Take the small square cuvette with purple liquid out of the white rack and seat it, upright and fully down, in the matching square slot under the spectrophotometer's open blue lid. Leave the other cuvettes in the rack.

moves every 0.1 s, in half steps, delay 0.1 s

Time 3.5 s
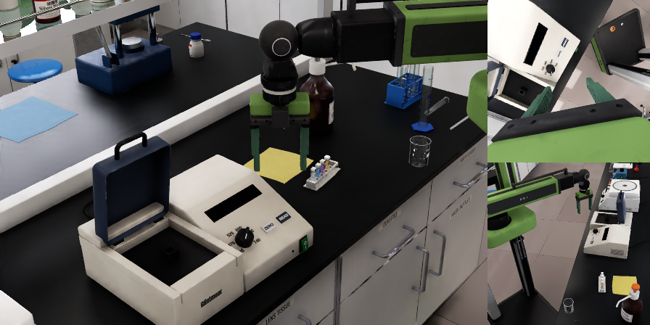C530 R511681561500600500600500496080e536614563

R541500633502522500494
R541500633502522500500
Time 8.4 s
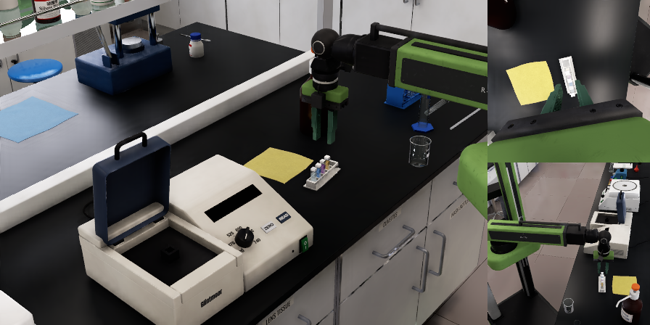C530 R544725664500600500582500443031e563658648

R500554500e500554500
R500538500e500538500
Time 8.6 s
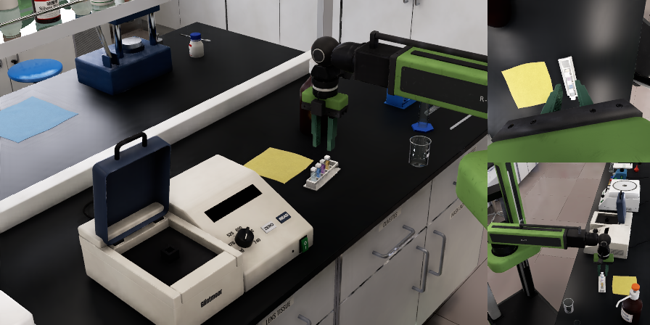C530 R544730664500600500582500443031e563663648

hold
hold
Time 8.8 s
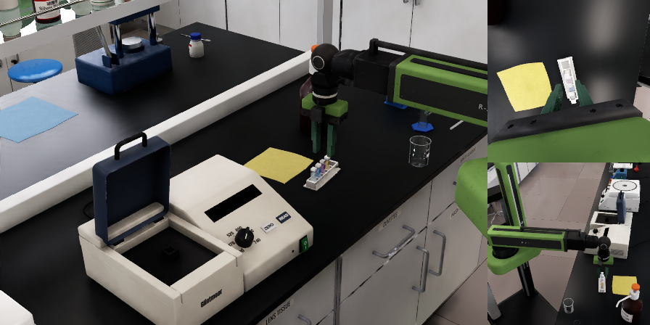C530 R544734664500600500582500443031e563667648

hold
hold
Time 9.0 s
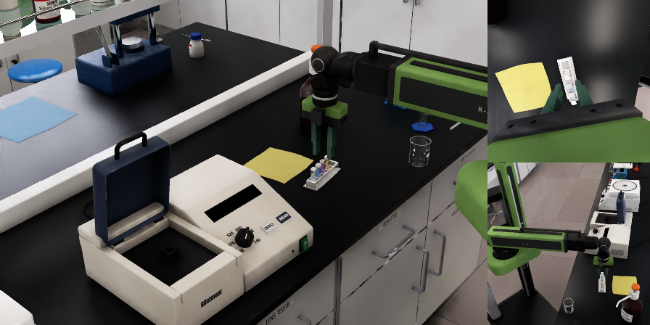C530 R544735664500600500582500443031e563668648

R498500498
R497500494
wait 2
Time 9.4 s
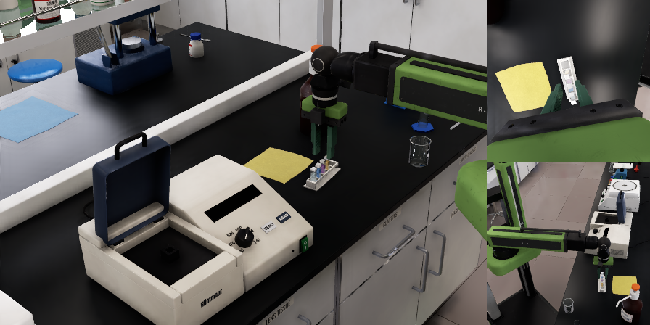C530 R544735663500600500582500443031e563668647

R498500498
hold
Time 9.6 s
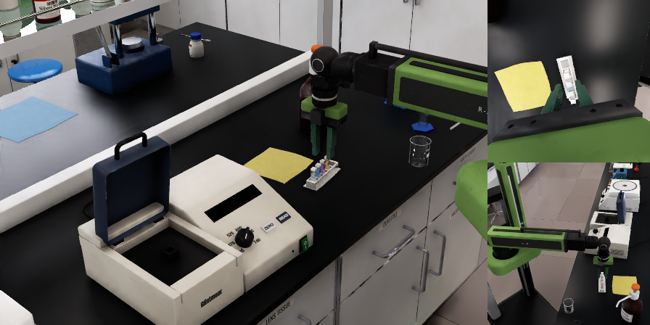C530 R543735663500600500582500443031e563668647

hold
hold
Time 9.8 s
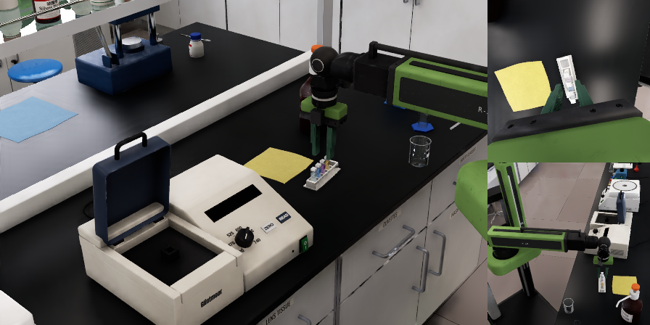C530 R543735663500600500582500443031e563668647

R500504500
R500518500e502518500
R500534500e502534500
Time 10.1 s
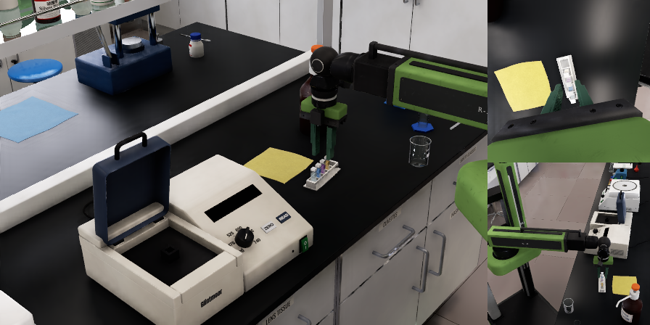C530 R543735663500600500582500443031e563668647

R500546500e502546500
R500542500e502542500
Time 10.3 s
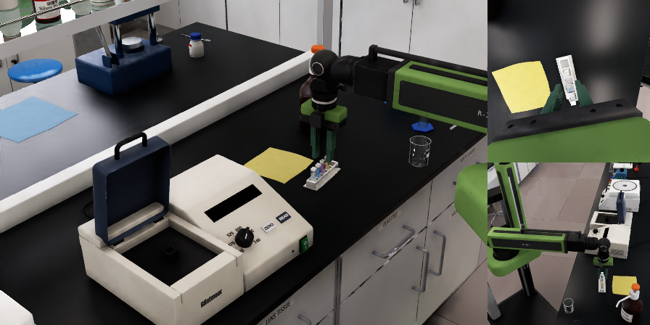C530 R543738663500600500582500443031e563670647

R502528500e502528500
hold
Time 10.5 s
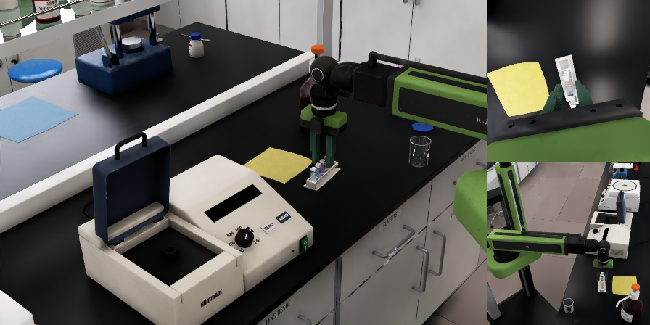C530 R543742663500600500582500443031e563674647

hold
hold
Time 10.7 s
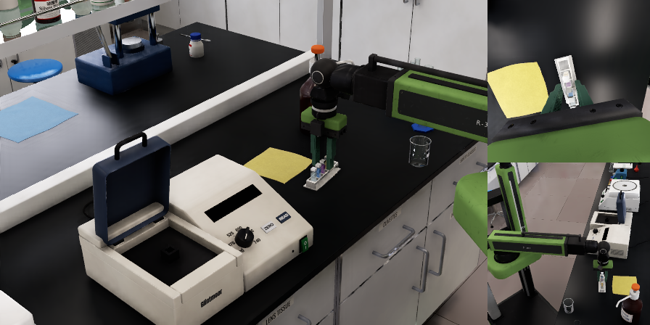C530 R543743663500600500582500443031e563676647

R500500502500500500478
hold
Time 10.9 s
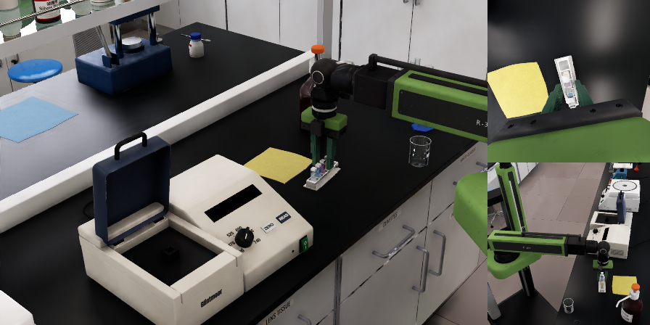C530 R543743663500600500582500443031e563676647

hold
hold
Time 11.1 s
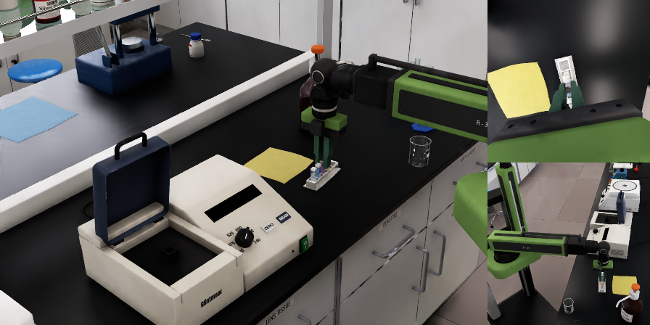C530 R543743663500600500582500443012e563676647

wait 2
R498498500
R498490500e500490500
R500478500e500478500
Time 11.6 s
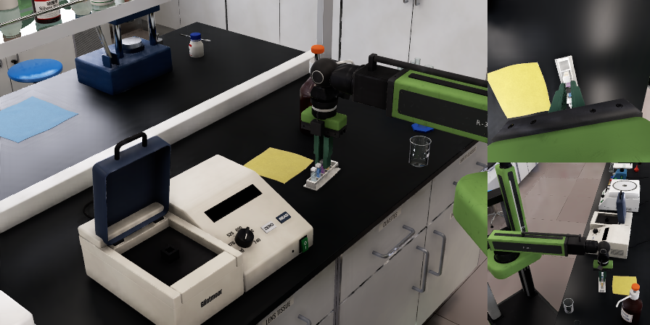C530 R543742663500600500582500443012e563675647

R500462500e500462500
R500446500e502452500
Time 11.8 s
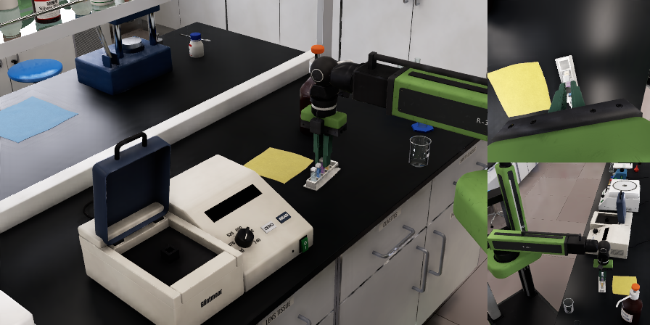C530 R543741663500600500582500443012e563674647

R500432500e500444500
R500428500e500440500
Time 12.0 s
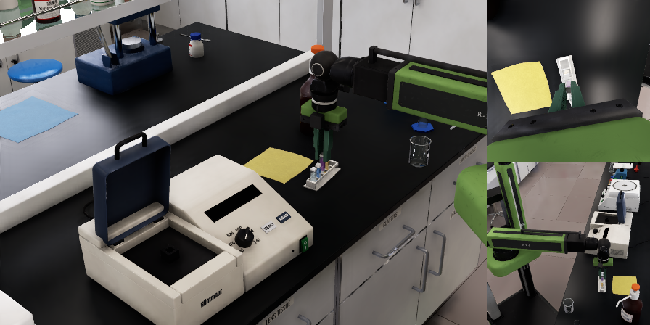C530 R543736663500600500582500443012e563671647

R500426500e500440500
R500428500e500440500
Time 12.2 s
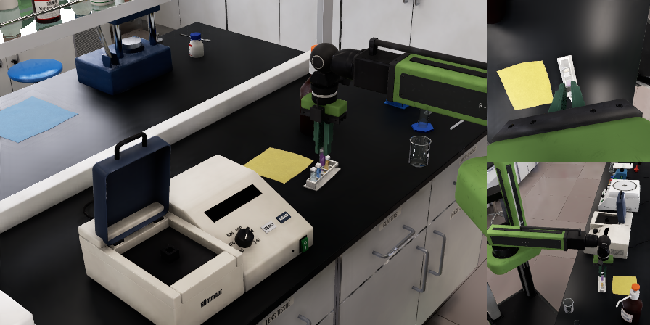C530 R543731663500600500582500443013e563666647

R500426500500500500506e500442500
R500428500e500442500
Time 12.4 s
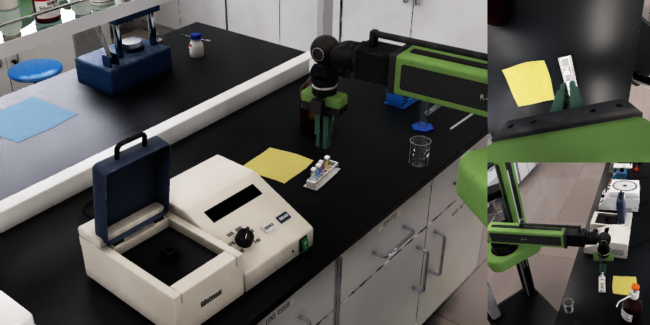C530 R543726663500600500582500443008e563661647

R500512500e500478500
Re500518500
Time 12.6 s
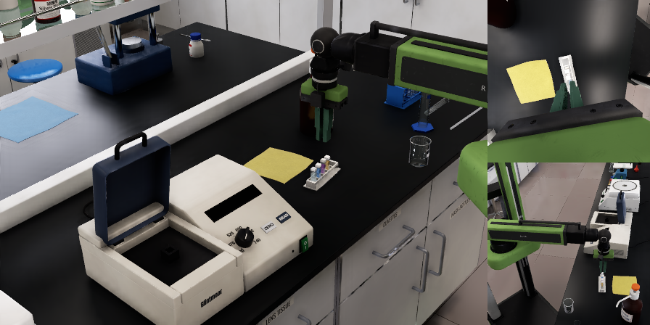C530 R543721663500600500582500443009e563656647

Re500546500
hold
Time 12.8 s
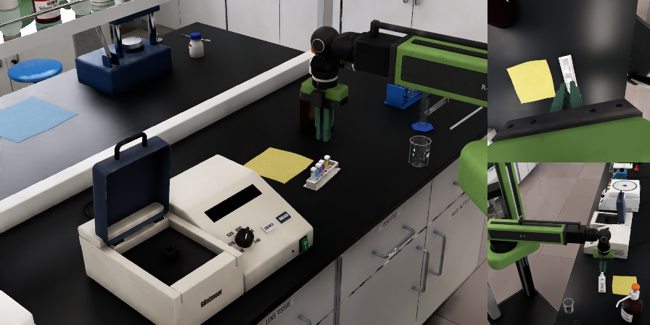C530 R543723663500600500582500443009e563655647

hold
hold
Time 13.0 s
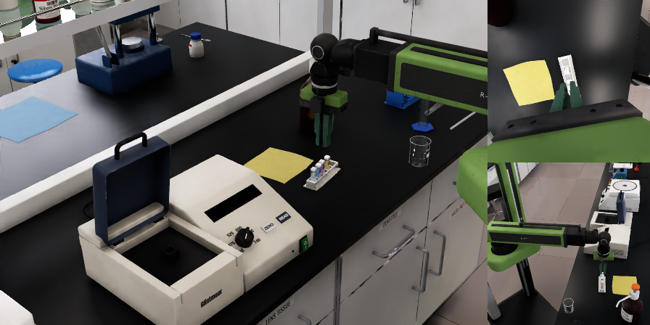C530 R543727663500600500582500443009e563659647

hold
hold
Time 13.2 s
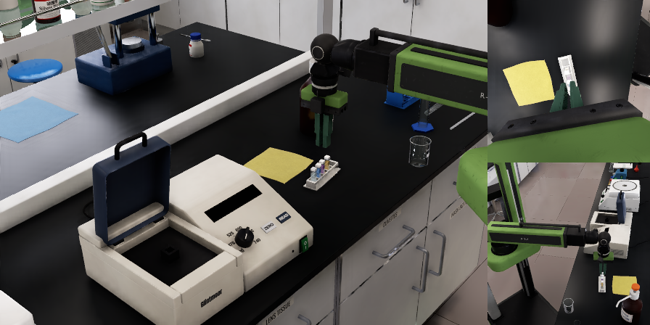C530 R543727663500600500582500443009e563660647

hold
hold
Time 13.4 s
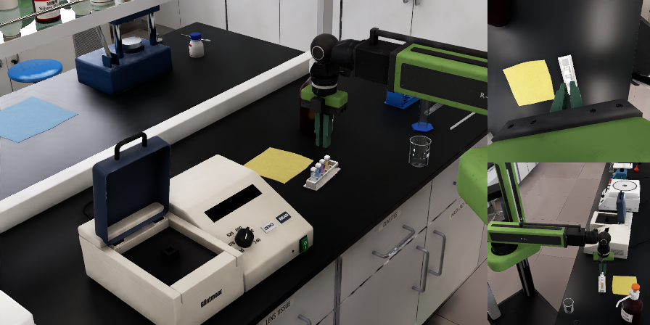C530 R543727663500600500582500443009e563660647

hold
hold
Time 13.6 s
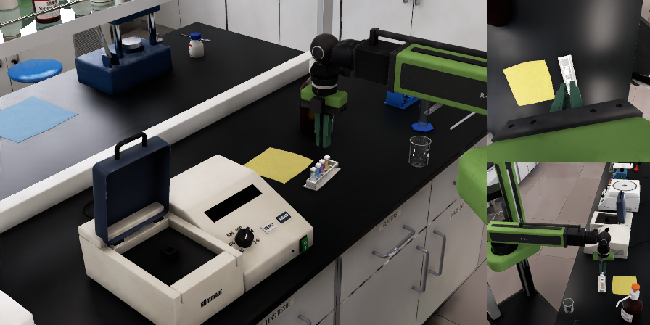C530 R543727663500600500582500443009e563660647

hold
R498500500500500500523
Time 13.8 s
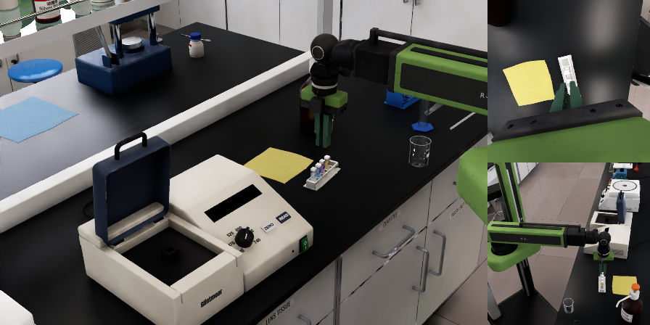C530 R543727663500600500582500443009e563660647

R496500497
hold
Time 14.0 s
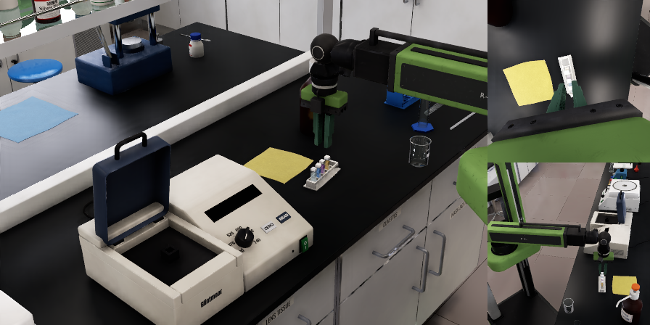C530 R543727663500600500582500443024e563660647

hold
hold
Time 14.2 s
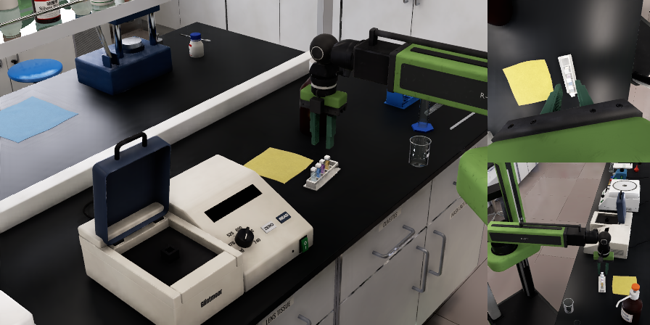C530 R543727662500600500582500443032e562660647

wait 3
R500504500
R500518500e500518500
R500536500e500536500
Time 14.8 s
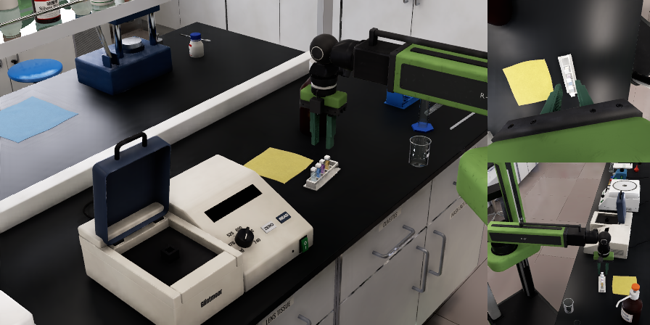C530 R543727662500600500582500443032e562660647

R500554500e500550500
R500566500e500558500
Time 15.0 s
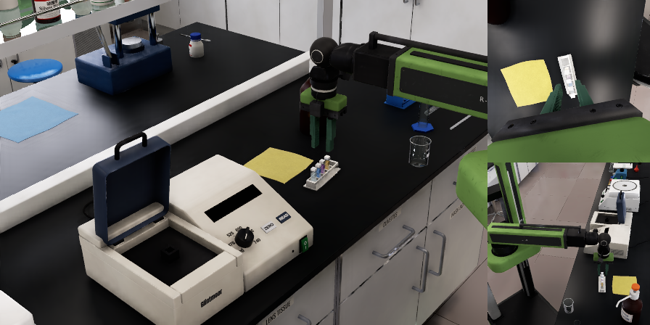C530 R543730662500600500582500443032e562662647

R500570500e500560500
R500564500e500560500
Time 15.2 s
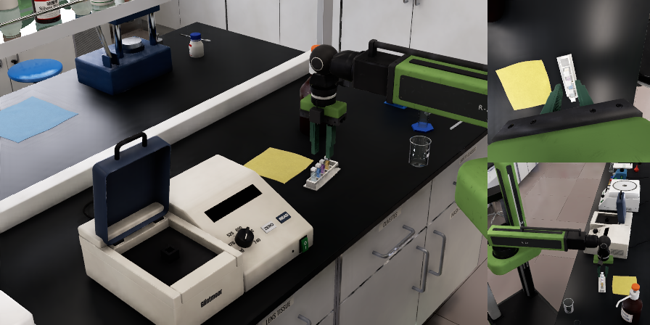C530 R543735662500600500582500443032e562667647

R500550502e500552500
R500532502
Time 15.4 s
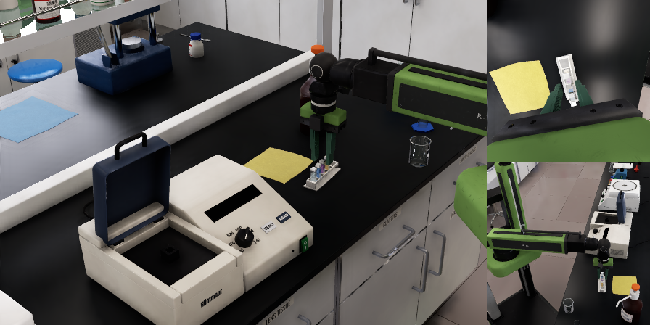C530 R543740662500600500582500443032e562672647

hold
hold
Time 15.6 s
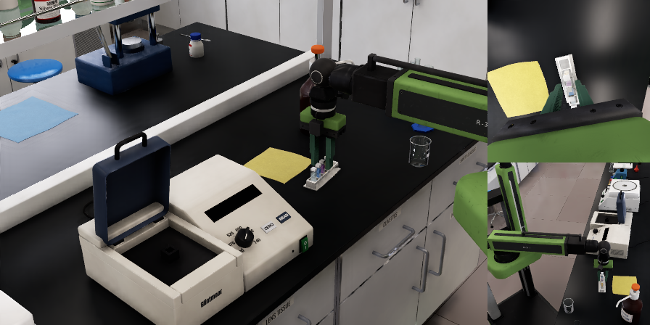C530 R543743662500600500582500443032e562675647

hold
R500498500500500500477
hold
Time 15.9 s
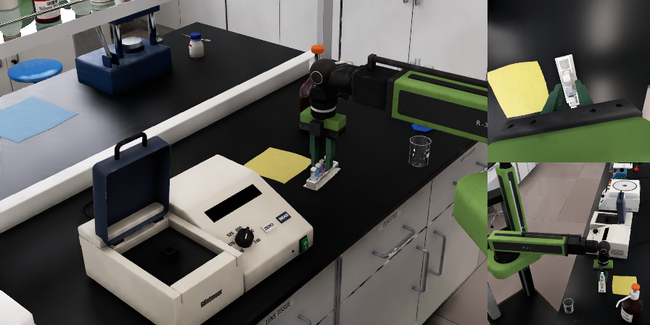C530 R543743662500600500582500443032e562676647

hold
hold
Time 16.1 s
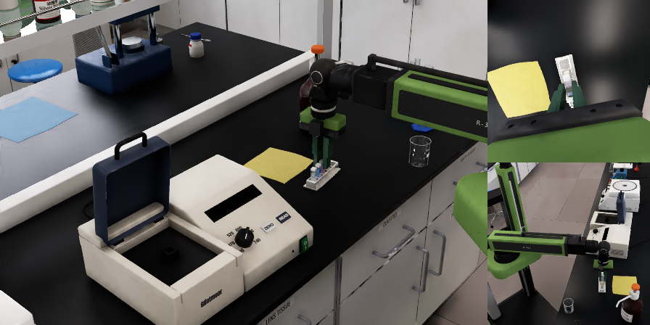C530 R543743662500600500582500443012e562675647

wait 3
R500492500e500492500
R500480500e500480500
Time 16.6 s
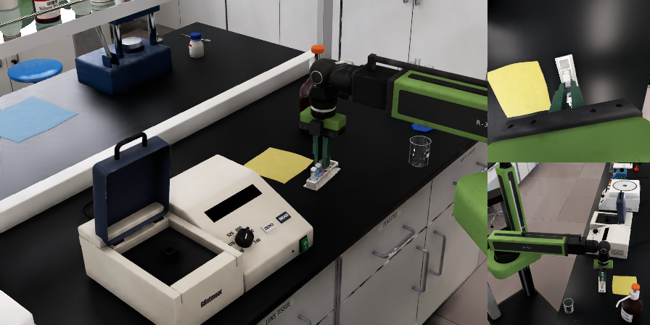C530 R543742662500600500582500443012e562675647

R500464500e500464500
R500450500e500452500
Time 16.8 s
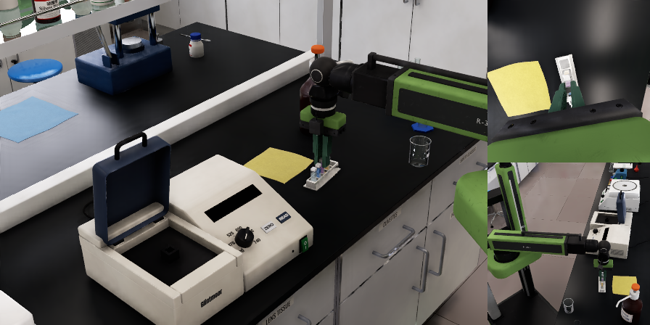C530 R543741662500600500582500443012e562675647

R500436500e500444500
R500428500e500442500
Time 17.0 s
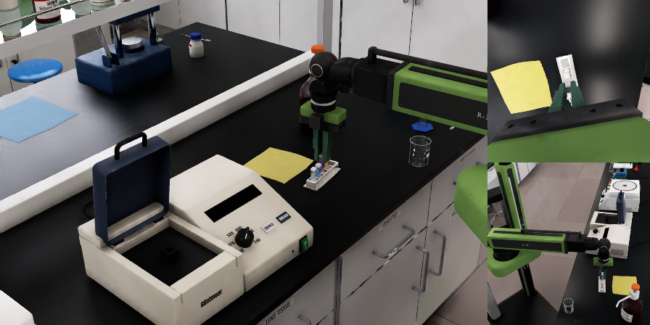C530 R543737662500600500582500443012e562671647

R500426500e500440500
R500428500e500440500
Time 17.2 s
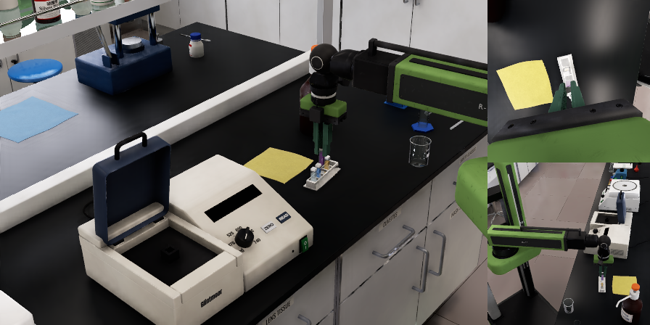C530 R543732662500600500582500443012e562666647

R500426500e500440500
R500428500e500442500
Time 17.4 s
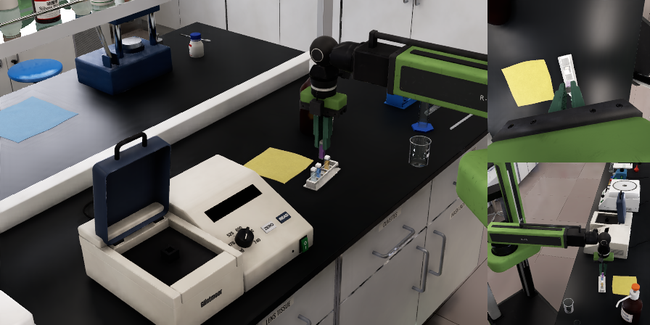C530 R543727662500600500582500443012e562661647

R500426500e500442500
R500428500e500442500
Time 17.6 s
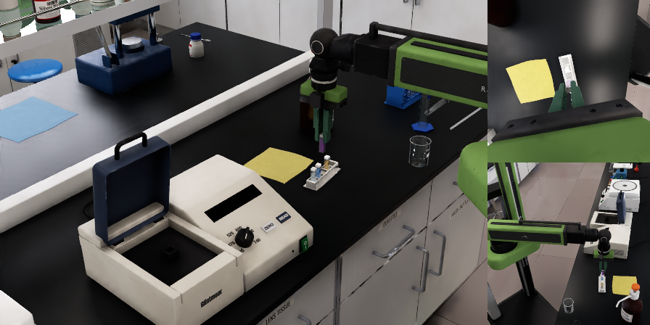C530 R543722662500600500582500443012e562656647

R500428500e500440500
R500428500e500440500
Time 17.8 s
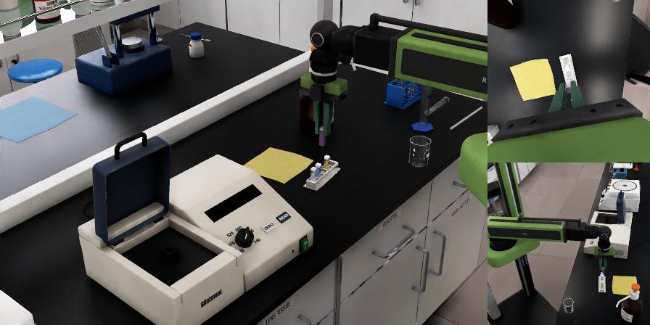C530 R543717662500600500582500443012e562651647

R500428500e500440500
R500428500e500440500
